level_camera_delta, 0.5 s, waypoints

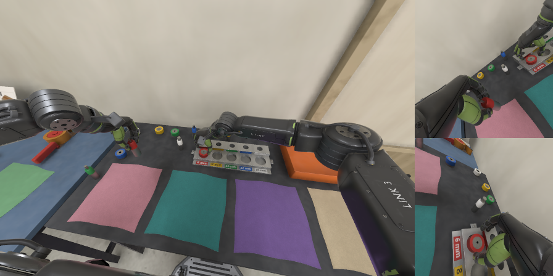R -16 482 437, 0 100 0, -69 0 73, 56, tips 15 13 125, 24 80 126, 6 89 126, -10 40 66, -21 39 59. L -265 346 337, 1 100 0, -15 0 -99, 17, tips 16 -27 125, 24 -61 125, 7 -58 125, -10 -43 56, -22 -42 51. Base. Head 9 43. Camera 1398, 0 69 72, 100 0 0

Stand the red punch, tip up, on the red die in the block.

R571445466500509500496t500499500i500500500m500492500r500500500l500500500 L501498499500500500484t501479493i498511496m498511495r500501500l500500500 B500500500
